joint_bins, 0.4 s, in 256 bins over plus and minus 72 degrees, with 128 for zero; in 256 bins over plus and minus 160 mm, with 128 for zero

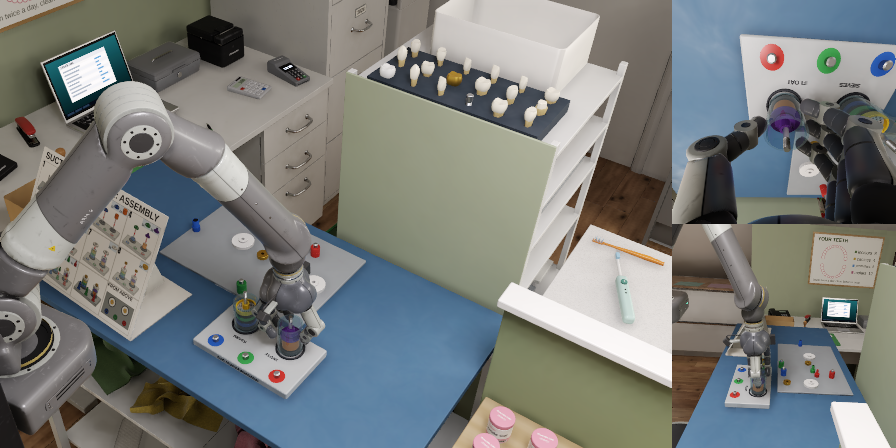R joints 45 35 5 112 -5 33 -134, 469 -323 90, 11 1 -99, 14 99 3, 50, tips 0 -35 176, 30 29 177, 0 38 178, -30 29 177. Torso joints 871. Base. Camera -502 -842 1274, 71 31 -63, 44 -90 4

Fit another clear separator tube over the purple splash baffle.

128 129 128 128 128 127 128 59 128 127 128 128 129 128 128 128 128 128 129 129 128 128 128 128
